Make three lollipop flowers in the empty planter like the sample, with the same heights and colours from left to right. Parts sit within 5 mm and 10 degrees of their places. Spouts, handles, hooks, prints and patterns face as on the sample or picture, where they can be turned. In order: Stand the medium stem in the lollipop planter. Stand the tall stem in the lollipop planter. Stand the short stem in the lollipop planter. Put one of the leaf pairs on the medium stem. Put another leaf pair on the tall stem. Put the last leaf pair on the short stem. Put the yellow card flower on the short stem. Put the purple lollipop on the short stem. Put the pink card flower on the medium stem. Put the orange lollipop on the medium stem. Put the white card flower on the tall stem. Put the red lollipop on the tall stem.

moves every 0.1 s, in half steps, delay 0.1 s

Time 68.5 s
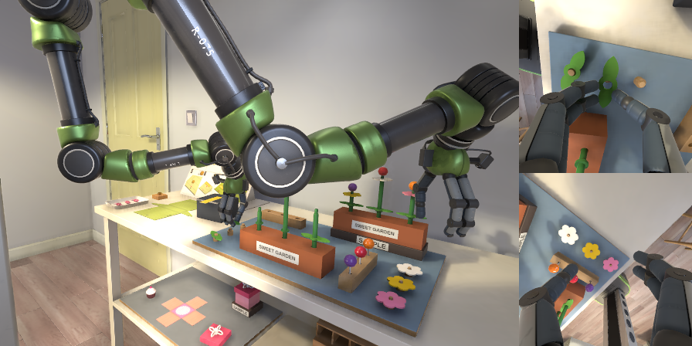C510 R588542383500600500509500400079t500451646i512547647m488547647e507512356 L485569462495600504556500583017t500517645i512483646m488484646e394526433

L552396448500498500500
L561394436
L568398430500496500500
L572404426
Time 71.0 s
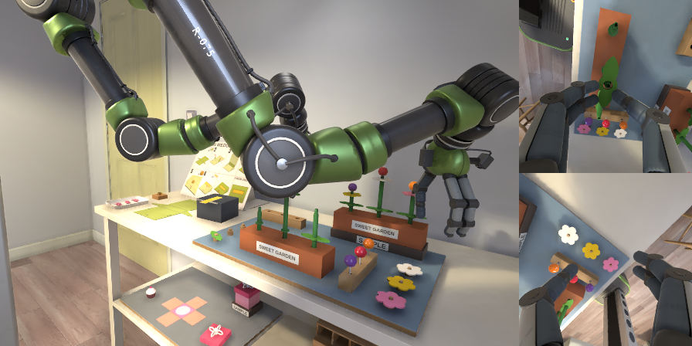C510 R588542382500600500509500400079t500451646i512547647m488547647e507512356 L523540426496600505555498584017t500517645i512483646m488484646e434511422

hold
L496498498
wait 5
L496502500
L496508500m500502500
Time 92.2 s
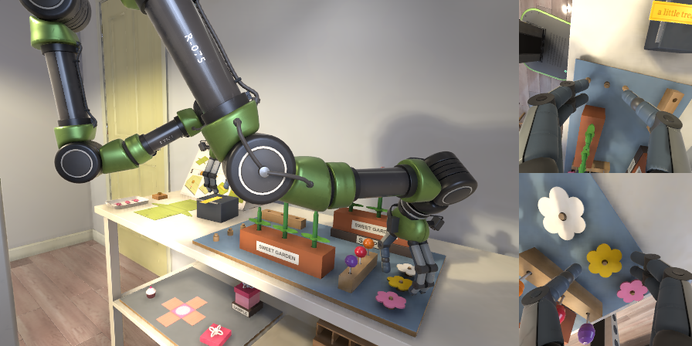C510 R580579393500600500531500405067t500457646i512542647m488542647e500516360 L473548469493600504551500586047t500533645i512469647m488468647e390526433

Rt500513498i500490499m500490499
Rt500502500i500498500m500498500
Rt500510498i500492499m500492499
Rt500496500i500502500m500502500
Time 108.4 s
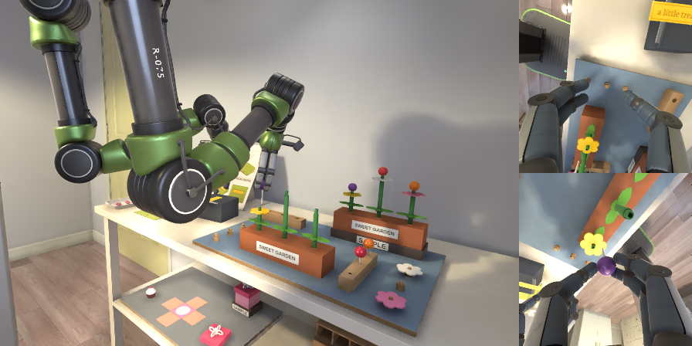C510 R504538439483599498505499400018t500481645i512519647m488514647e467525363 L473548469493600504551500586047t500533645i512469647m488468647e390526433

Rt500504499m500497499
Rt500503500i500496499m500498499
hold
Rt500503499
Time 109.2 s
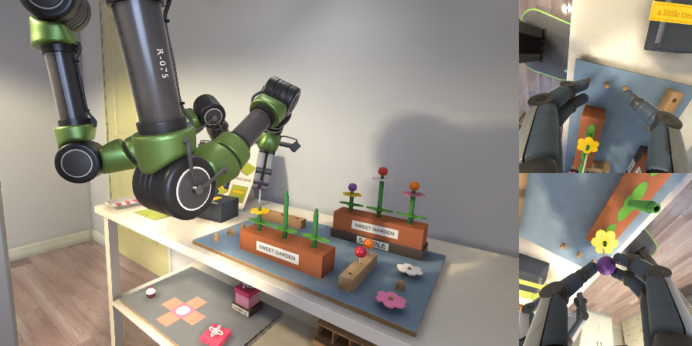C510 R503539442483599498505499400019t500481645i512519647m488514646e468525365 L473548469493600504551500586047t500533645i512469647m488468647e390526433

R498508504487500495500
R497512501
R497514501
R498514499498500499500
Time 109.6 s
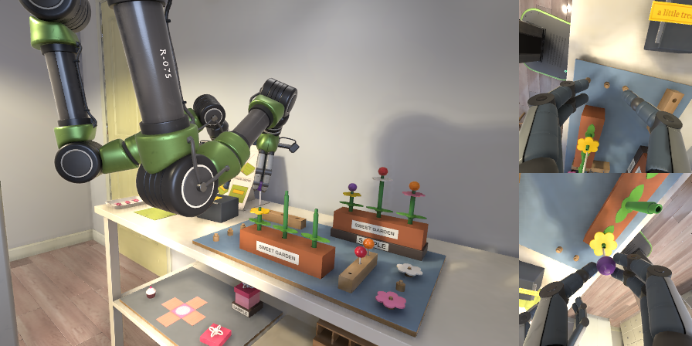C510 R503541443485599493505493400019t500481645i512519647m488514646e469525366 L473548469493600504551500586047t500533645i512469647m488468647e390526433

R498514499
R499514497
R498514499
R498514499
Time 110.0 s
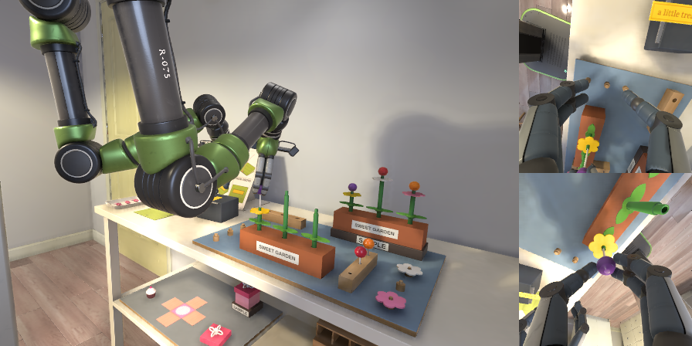C510 R503543443485599492505493400019t500481645i512519647m488514646e468525366 L473548469493600504551500586047t500533645i512469647m488468647e390526433

R498514499
R499514497
R499514497
R498514499
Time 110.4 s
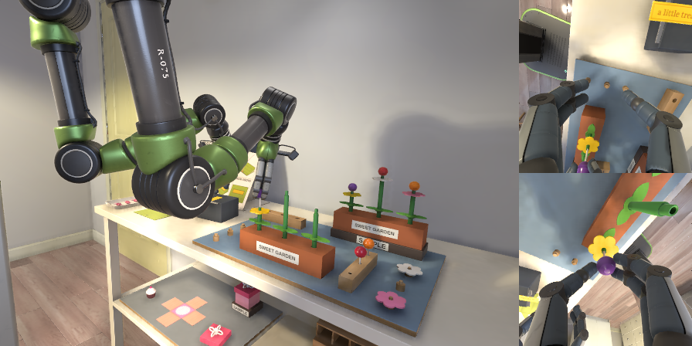C510 R503545442485599492505493400019t500481645i512519647m488514646e467525365 L473548469493600504551500586047t500533645i512469647m488468647e390526433

R498512499
R498512499
R498514499
R498514499
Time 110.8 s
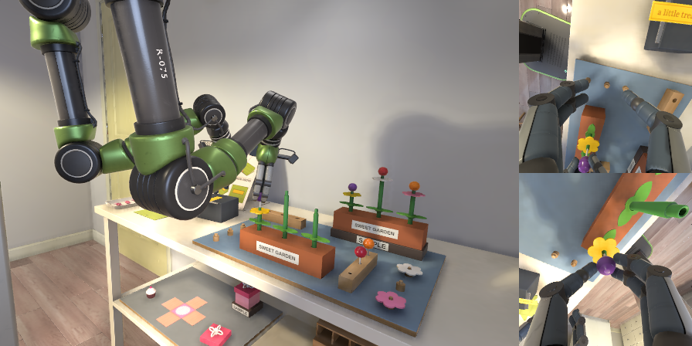C510 R503548443485599492505493400019t500481645i512519647m488514646e467525364 L473548469493600504551500586047t500533645i512469647m488468647e390526433

R498514499
R498514499
R499514497
R499510497
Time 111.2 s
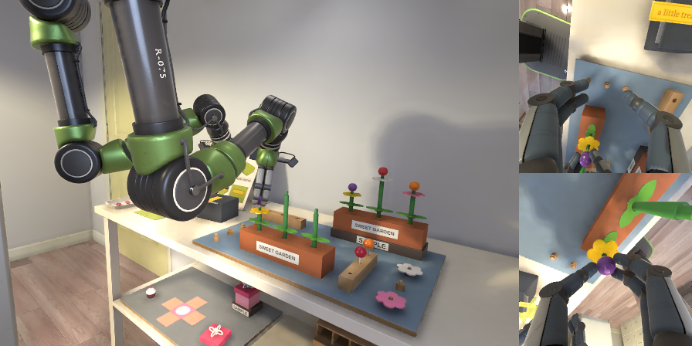C510 R503551443485599492505493400019t500481645i512519647m488514646e466525363 L473548469493600504551500586047t500533645i512469647m488468647e390526433

hold
hold
hold
R498500499m500499500
Rt500501500i500498500
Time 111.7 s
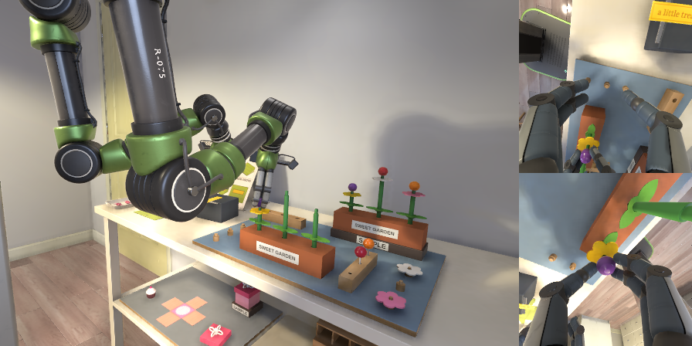C510 R503551442485599492505493400019t500481645i512519647m488514646e466526363 L473548469493600504551500586047t500533645i512469647m488468647e390526433

R498496499t500499500i500501500m500501500
R498488499t500498500i500502500m500502500
R498472499t500497500i500503500m500503500
R500458496t500496500i500504500m500504500
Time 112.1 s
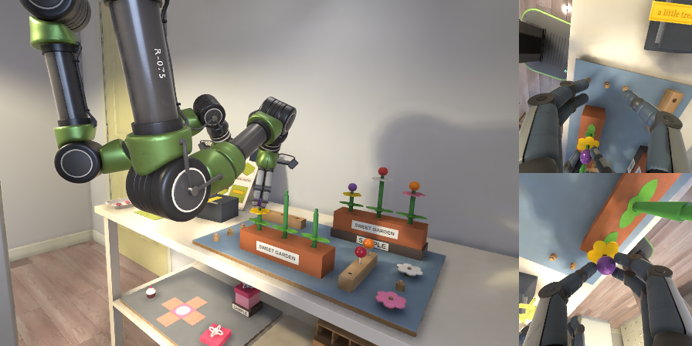C510 R503550443485599492505493400023t500479645i512521647m488516647e466525363 L473548469493600504551500586047t500533645i512469647m488468647e390526433

R503452477t500490500i500510500m500513500
R510452454501502498500t500483500i500517500m500521500
R524460421502502494500t500477500i500523500m500527500
R538468392501502492500t500482500m500521500
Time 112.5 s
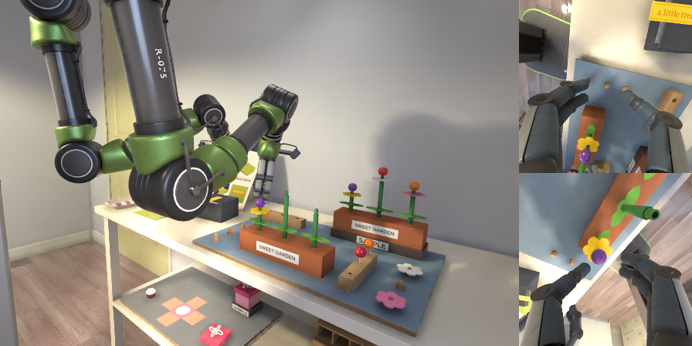C510 R504543438486599493504493400049t500466646i512533647m488531647e467525363 L473548469493600504551500586047t500533645i512469647m488468647e390526433

R552480374501502492500
R560490369501502492500
R571502374502502490500t500498500
R580510379502502490500
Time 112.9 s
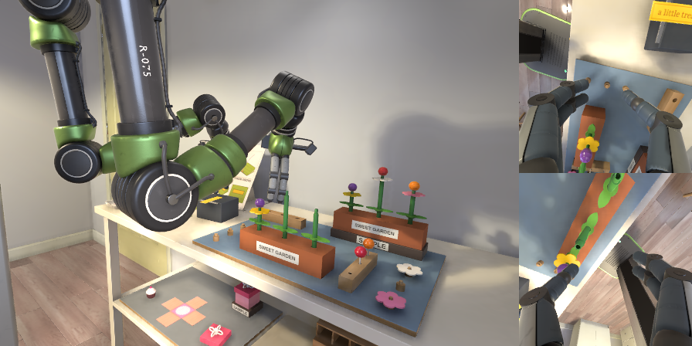C510 R515540416491599495502495400078t500452646i512547647m488547647e462527354 L473548469493600504551500586047t500533645i512469647m488468647e390526433

R588518385503502488500
R595526390503502488500
R599536396501502487500
R604542404501502487500
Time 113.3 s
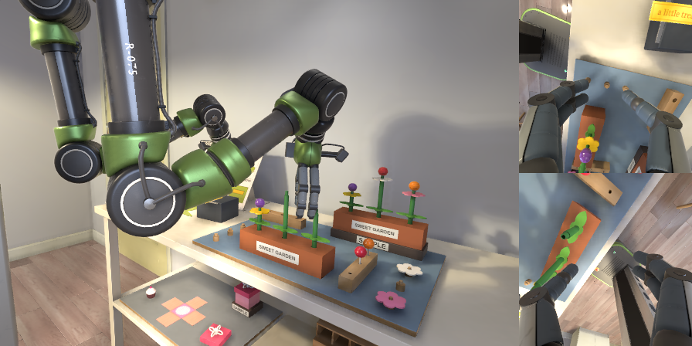C510 R528543400496600497501497400079t500451646i512547647m488547647e461527352 L473548469493600504551500586047t500533645i512469647m488468647e390526433

R609550415501502487500
R612556423503502488500
R612566434502502490500
R611574442502502490500
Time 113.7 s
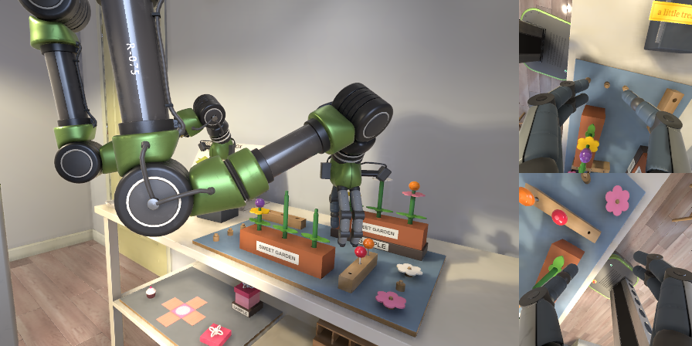C510 R549553384503600499500499400079t500451646i512547647m488547647e467526353 L473548469493600504551500586047t500533645i512469647m488468647e390526433

R603582454502502490500
R592584465502502490500
R567576478501502492500
R541560489
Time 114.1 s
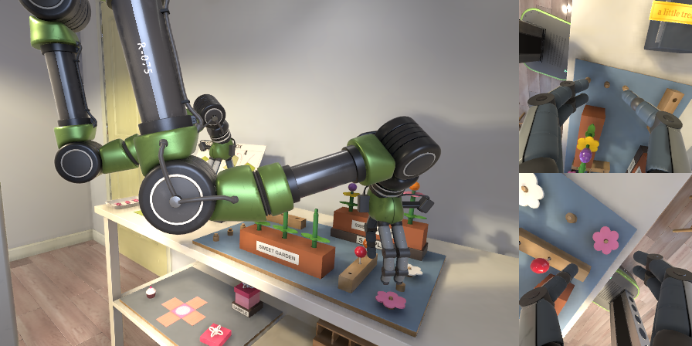C510 R563565378506600500499500400079t500451646i512547647m488547647e474525353 L473548469493600504551500586047t500533645i512469647m488468647e390526433

R519536497
hold
R500504500
hold
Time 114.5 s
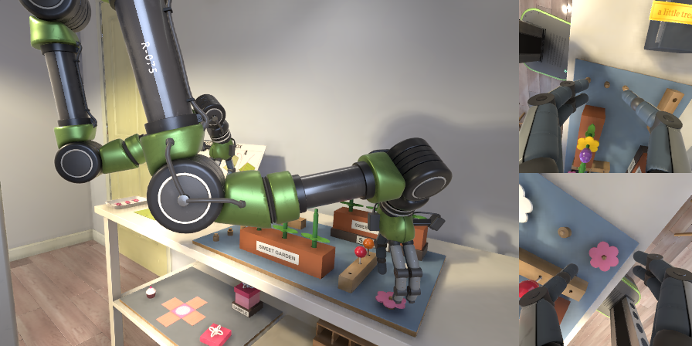C510 R567571377508600500498500400079t500451646i512547647m488547647e477525353 L473548469493600504551500586047t500533645i512469647m488468647e390526433

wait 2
R497512501t500508500i500493500m500492500
R497526503t500502500i500499500m500499500
R497540503t500505500i500496500m500496500
R497542503t500504500i500496500m500496500
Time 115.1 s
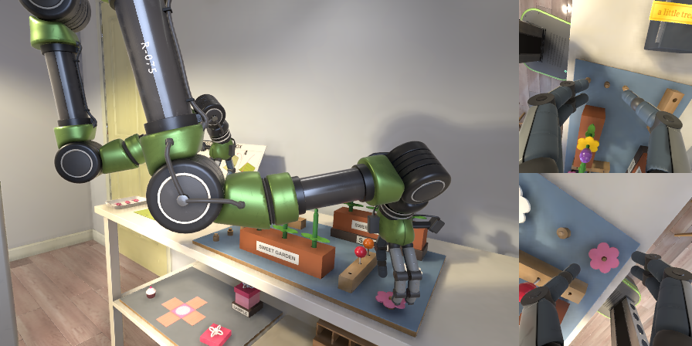C510 R567573377508600500498500400071t500455646i512544647m488544647e476525353 L473548469493600504551500586047t500533645i512469647m488468647e390526433

R497536501501500498500
R496524500t500504500i500495500m500495500
R496514500i500498499m500498499
Rt500506499i500495499m500496499
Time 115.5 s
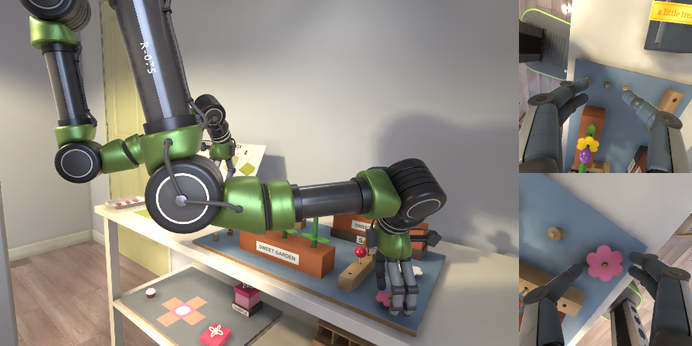C510 R567580378509600500498500400063t500459646i512540647m488539647e476525353 L473548469493600504551500586047t500533645i512469647m488468647e390526433

R498500499t500502500i500499500m500499500
Rt500499500
Rt500498500
hold
Rt500505500i500495500m500495500
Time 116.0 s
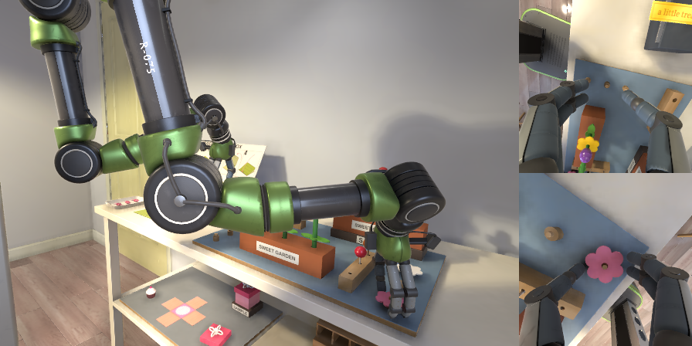C510 R567581378509600500498500400060t500461645i512538647m488538647e476525353 L473548469493600504551500586047t500533645i512469647m488468647e390526433

hold
R497498501t500505500i500495500m500495500
Rt500505500i500495500m500495500
Rt500505500i500495500m500495500
Rt500502500i500495500m500495500
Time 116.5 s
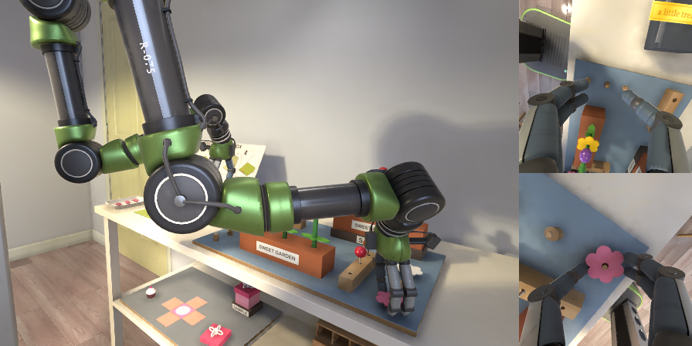C510 R567581378509600500498500400048t500467646i512533647m488532647e476525353 L473548469493600504551500586047t500533645i512469647m488468647e390526433

Rt500502499i500498499m500498499
Rt500505499i500497499m500497499
Ri500498499
Ri500497499
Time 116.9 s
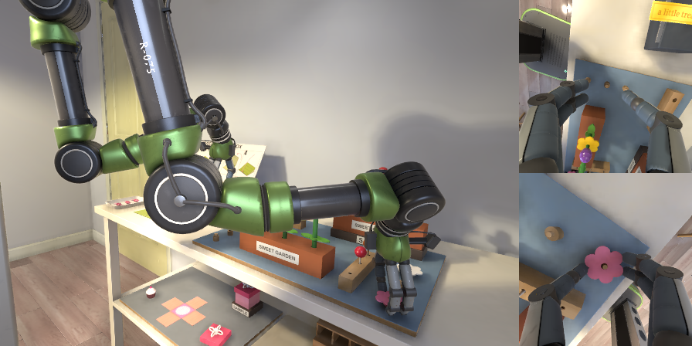C510 R567581378509600500498500400047t500467645i512531647m488531647e476525353 L473548469493600504551500586047t500533645i512469647m488468647e390526433

hold
hold
hold
hold
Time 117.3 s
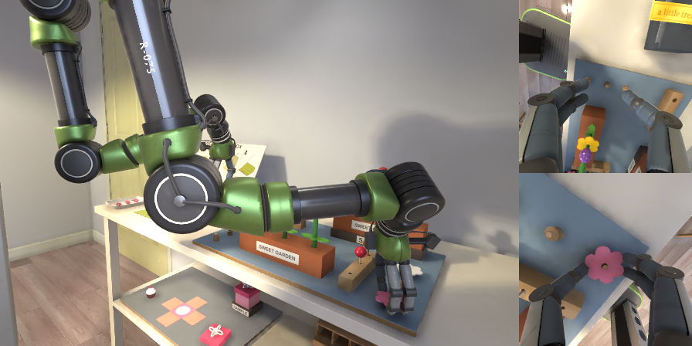C510 R567581378509600500498500400046t500468645i512532646m488531647e476525353 L473548469493600504551500586047t500533645i512469647m488468647e390526433

R498494499
R498490499
R498482499
R498474499
R498466499
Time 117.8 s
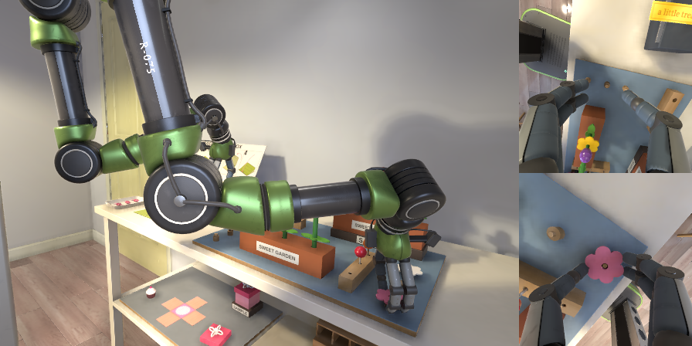C510 R567578378509600500498500400046t500468645i512532646m488531647e476525353 L473548469493600504551500586047t500533645i512469647m488468647e390526433

R497458501
R495440511500496500500
R492422525500492500500
R487410549500486500500
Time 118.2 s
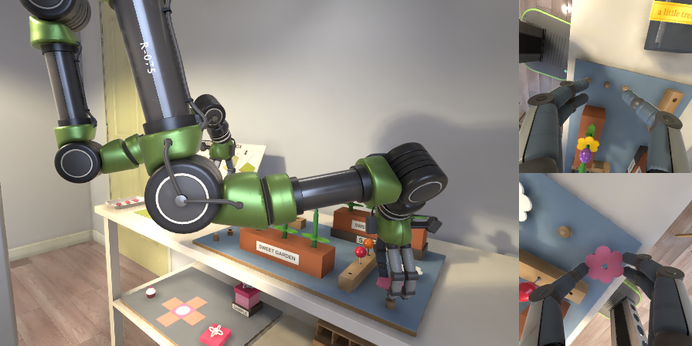C510 R567570379509600500500500400046t500468645i512532646m488531647e476525353 L473548469493600504551500586047t500533645i512469647m488468647e390526433

R478410569500482500500
R468414584500478500500
R456422592500478500500
R444430594500476500500
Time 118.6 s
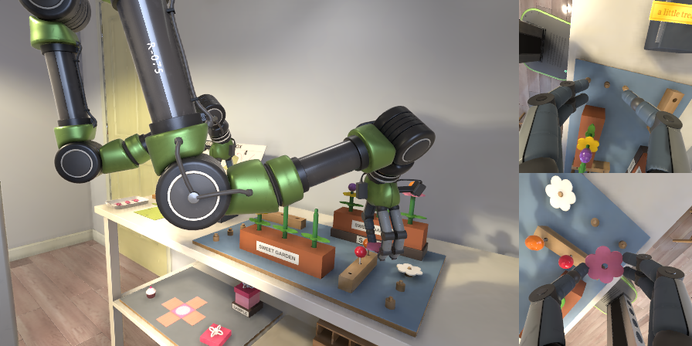C510 R563557390509600501510500400046t500468645i512532646m488531647e478524355 L473548469493600504551500586047t500533645i512469647m488468647e390526433

R435438594500476500500
R426444591499476502500
R419452586499478502500
R414462577502480501500
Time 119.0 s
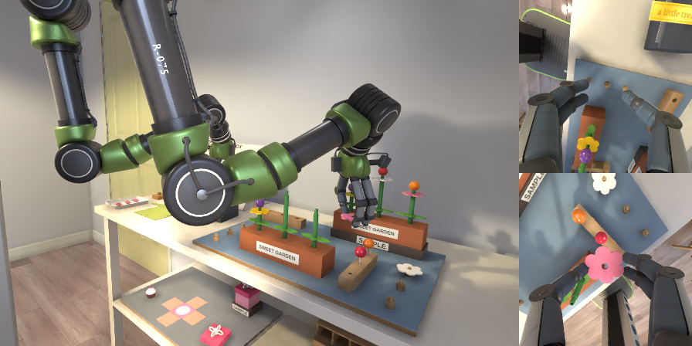C510 R551546407509600501525499403046t500468645i512532646m488531647e477524359 L473548469493600504551500586047t500533645i512469647m488468647e390526433

R415472565502482501500
R432488545
R454500527500492500500
R476506512
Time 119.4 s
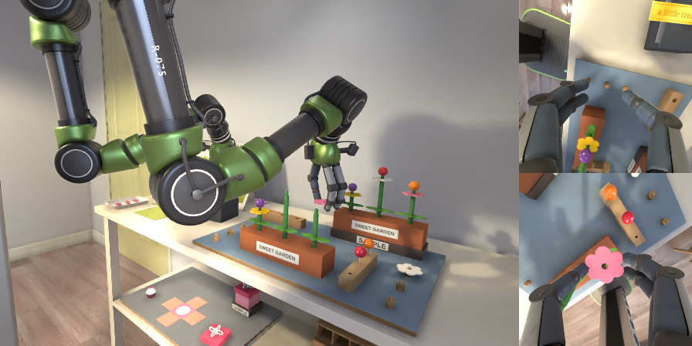C510 R540543416509600502532499405046t500468645i512532646m488531647e473525360 L473548469493600504551500586047t500533645i512469647m488468647e390526433

R488504504
R496502500502500501500
hold
hold
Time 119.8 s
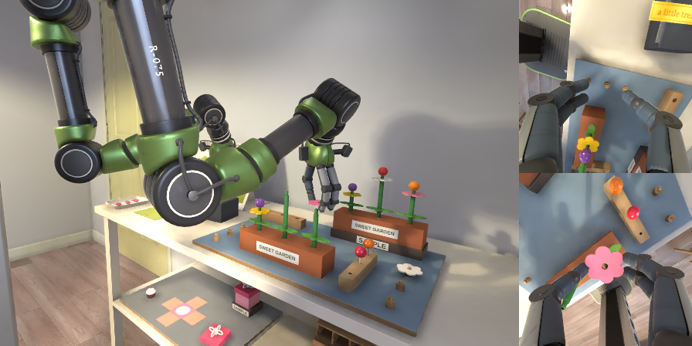C510 R538544417509600503533500406046t500468645i512532646m488531647e472525359 L473548469493600504551500586047t500533645i512469647m488468647e390526433

R498498499
R495500496
R490504492
R487508490
R489510491
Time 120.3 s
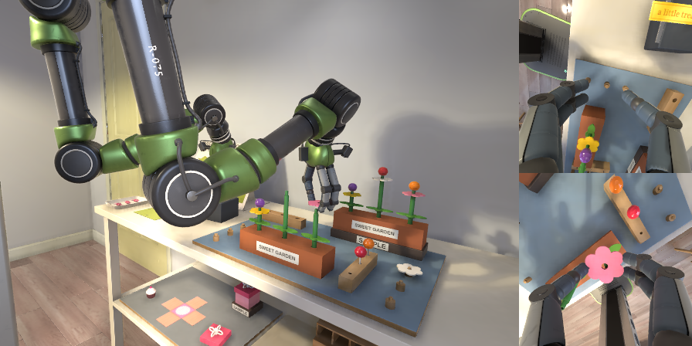C510 R538545416508600503533500406046t500468645i512532646m488531647e471525358 L473548469493600504551500586047t500533645i512469647m488468647e390526433

R492508492
R495504496
hold
hold
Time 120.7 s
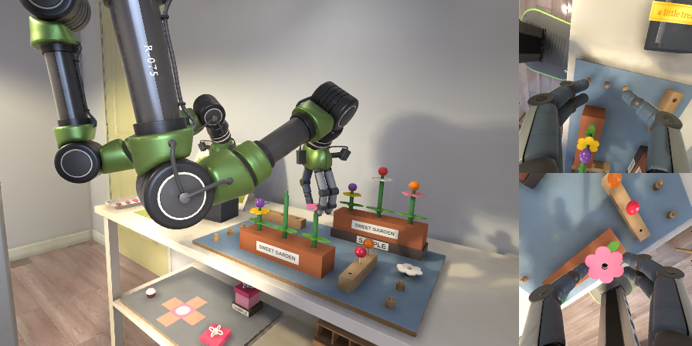C510 R537546415508600503533500406046t500468645i512532646m488531647e469526358 L473548469493600504551500586047t500533645i512469647m488468647e390526433

hold
R496500498
R496502498
R496504498
R498504499
R497508501
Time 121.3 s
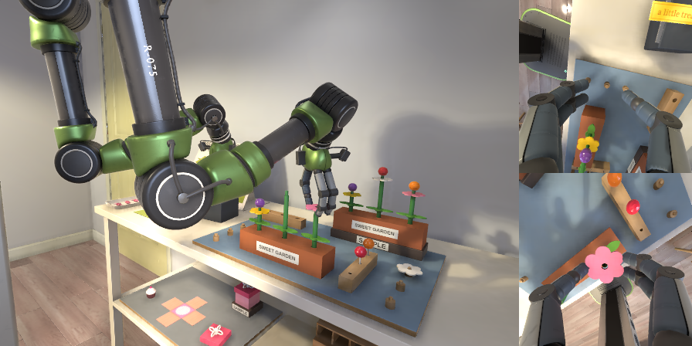C510 R536546415508600503533500406046t500468645i512532646m488531647e469526357 L473548469493600504551500586047t500533645i512469647m488468647e390526433

R498510499
R498514499
R498516499
R498512499
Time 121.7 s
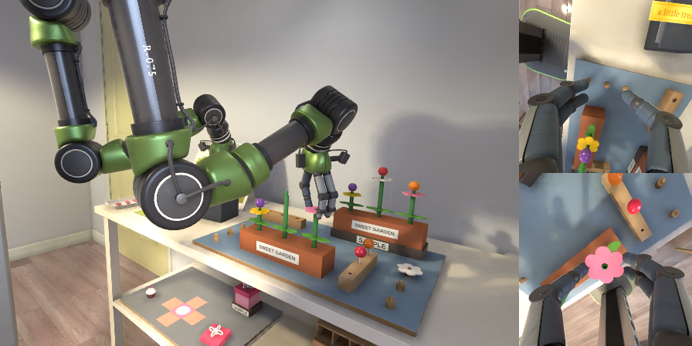C510 R537548415508600503533500406046t500468645i512532646m488531647e468526357 L473548469493600504551500586047t500533645i512469647m488468647e390526433

hold
hold
hold
Rt500504499i500498500
R498500499t500501500i500499500m500499500
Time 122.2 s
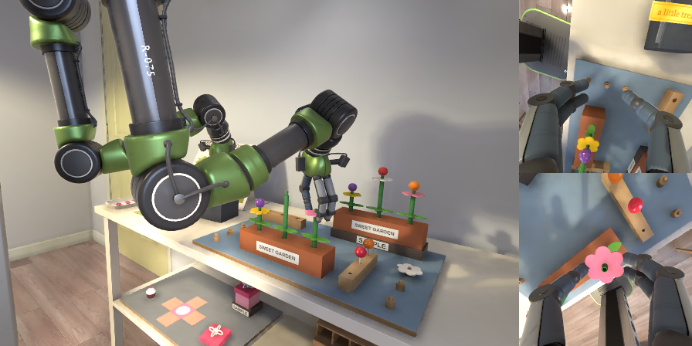C510 R537550415508600503533500406046t500468645i512532646m488531647e468526357 L473548469493600504551500586047t500533645i512469647m488468647e390526433

Rt500499500i500501500m500501500
Rt500498500i500502500m500502500
Rt500497500i500504500m500504500
R498500499t500495500i500505500m500505500
Ri500503500
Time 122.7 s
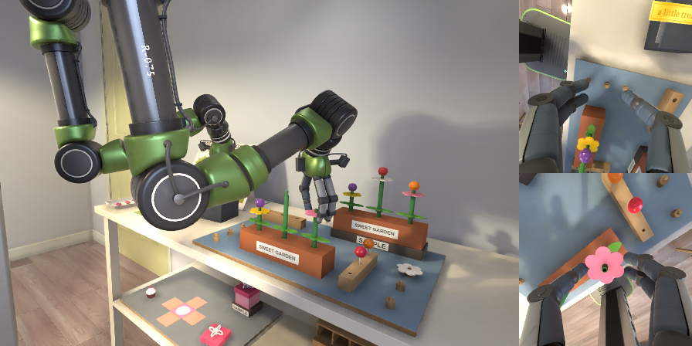C510 R537550415508600503533500406053t500464645i512535646m488535647e468526357 L473548469493600504551500586047t500533645i512469647m488468647e390526433

Ri500502500
hold
R498494499
R498486499
R498470499
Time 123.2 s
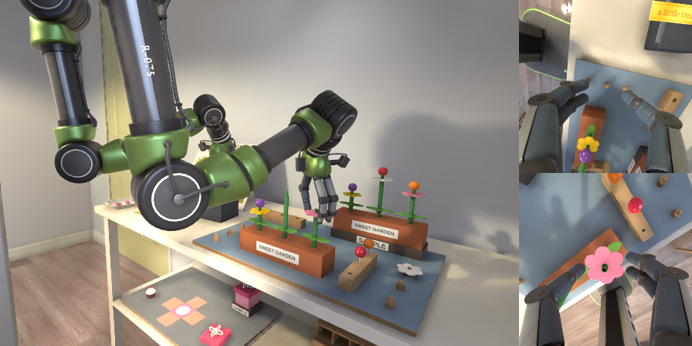C510 R537550415508600503533500406058t500462645i512537646m488537647e468526357 L473548469493600504551500586047t500533645i512469647m488468647e390526433

R500458500
R516456502499502502500
R536464506497504507500
R570486514495506513500
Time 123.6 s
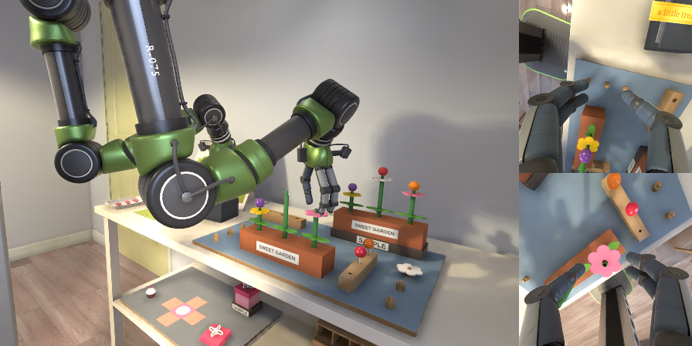C510 R539543415507600503532500405058t500462645i512537646m488537647e473525359 L473548469493600504551500586047t500533645i512469647m488468647e390526433

R598510519494508519500
R617530520493510523500
R623542521494510526500
R615550519495510524500
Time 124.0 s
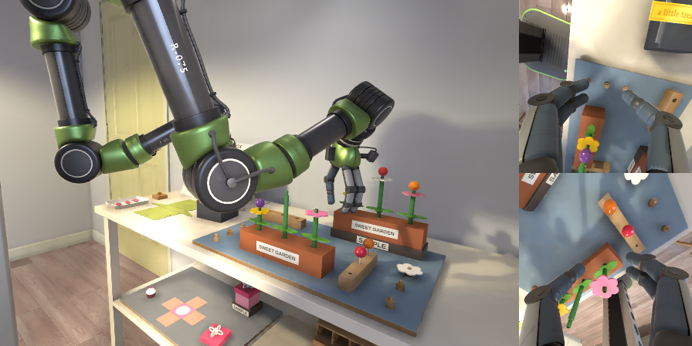C510 R556547419494600499527500404058t500462645i512537646m488537647e491519367 L473548469493600504551500586047t500533645i512469647m488468647e390526433

R603554517493510521500
R573552513494508515500
R544542507497506507500
R518526503
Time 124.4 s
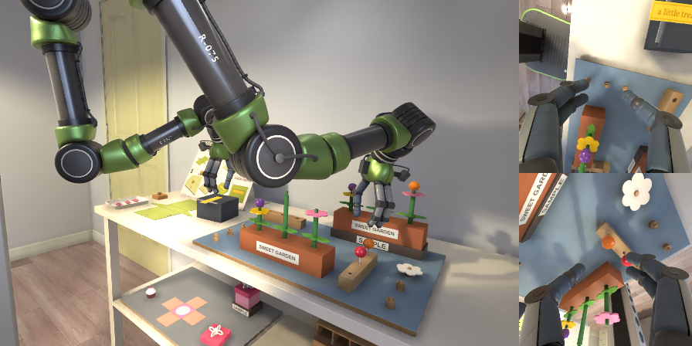C510 R570556421483598496523500403058t500462645i512537646m488537647e505511372 L473548469493600504551500586047t500533645i512469647m488468647e390526433

hold
R500502500500500500500
R498500499
hold
